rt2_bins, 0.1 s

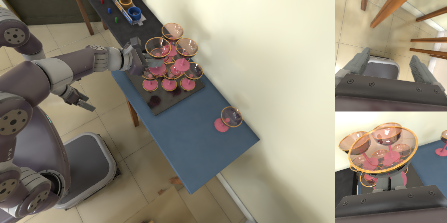R 614 -32 991, 89 -17 -43, -18 -98 1, 9. L 304 154 628, 40 -33 -85, 6 -92 39, 94. Base. Camera 367 -372 1515, 28 27 -92, 82 -56 9

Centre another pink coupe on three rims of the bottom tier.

0 130 135 127 129 128 129 239 128 128 128 128 128 128 0 128 128 128
